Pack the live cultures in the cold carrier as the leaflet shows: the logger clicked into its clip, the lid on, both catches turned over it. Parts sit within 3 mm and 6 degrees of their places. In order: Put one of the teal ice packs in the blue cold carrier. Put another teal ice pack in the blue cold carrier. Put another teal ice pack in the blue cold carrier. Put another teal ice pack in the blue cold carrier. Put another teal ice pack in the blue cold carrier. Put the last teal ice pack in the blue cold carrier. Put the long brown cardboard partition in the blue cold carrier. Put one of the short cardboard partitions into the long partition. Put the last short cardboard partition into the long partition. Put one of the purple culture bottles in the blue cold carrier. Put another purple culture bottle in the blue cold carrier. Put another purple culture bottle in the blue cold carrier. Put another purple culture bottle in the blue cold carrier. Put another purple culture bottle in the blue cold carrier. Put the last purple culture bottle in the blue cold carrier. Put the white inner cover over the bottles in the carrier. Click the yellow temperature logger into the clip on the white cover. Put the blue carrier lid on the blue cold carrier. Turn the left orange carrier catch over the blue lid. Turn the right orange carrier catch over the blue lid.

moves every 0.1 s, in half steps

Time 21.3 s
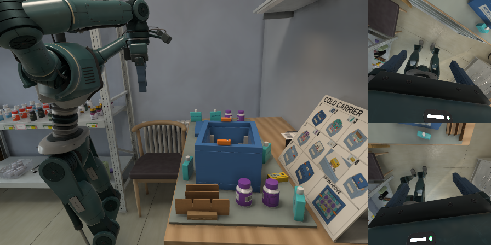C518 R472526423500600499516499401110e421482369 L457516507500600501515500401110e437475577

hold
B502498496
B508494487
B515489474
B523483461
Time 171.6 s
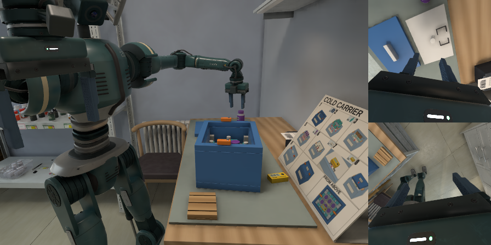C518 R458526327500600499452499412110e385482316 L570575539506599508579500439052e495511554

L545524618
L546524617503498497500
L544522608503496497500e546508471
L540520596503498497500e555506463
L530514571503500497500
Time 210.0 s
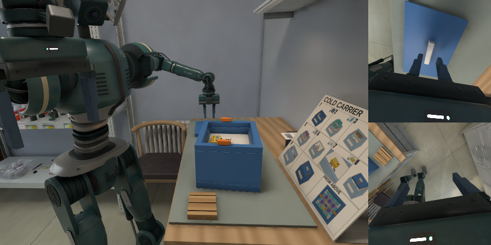C518 R458526327500600499452499412110e385482316 L533591548500600500600500493035e464512563

L499526498
L499542498
L497552500498502501500
L498546501e516508497
L500532500500500500465
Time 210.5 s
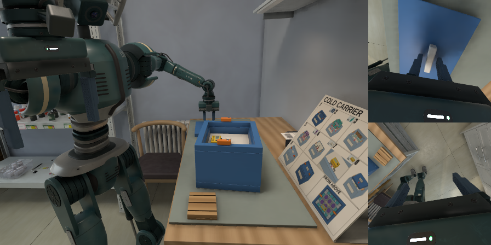C518 R458526327500600499452499412110e385482316 L533601548499600500600500492035e468512563

L500516500
hold
hold
L500500500
hold
L500498500
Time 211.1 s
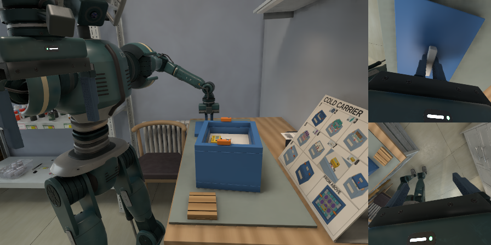C518 R458526327500600499452499412110e385483316 L533603548500600500600500493015e468513563

L500484500
L502462499
L502434499
L499412498e468498502
L499394498e467498504
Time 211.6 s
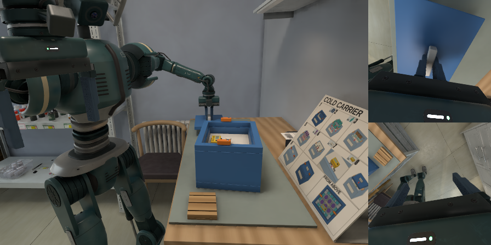C518 R458526327500600499452499412110e385482316 L533591548500600500600500493015e464512563

L501384494e477496503
L501394479e494496502
L503408456e507498502
L506432425498502501500e528500500
L507450401498504501500
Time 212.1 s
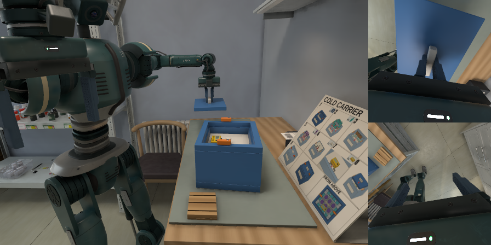C518 R458526327500600499452499412110e385482316 L533565539500600500600500492015e463511563

L508466383500504500500
L507476376500504500500
L506480374498504501500
L507480376498504501500
L509480374500506500500
